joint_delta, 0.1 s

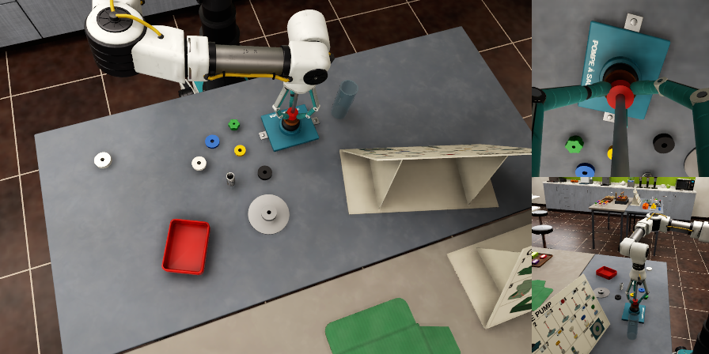R joints 96 22 -100 94 -87 82 -86, 489 22 909, 0 0 -100, 92 -39 0, 23, tips 0 -18 199, 16 10 199, -15 10 199. Torso joints 343. Base. Camera 934 -310 1791, -32 19 -93, 43 90 4

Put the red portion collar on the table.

R534504524502533536496485t500513496i484490494m516490494 B500500500
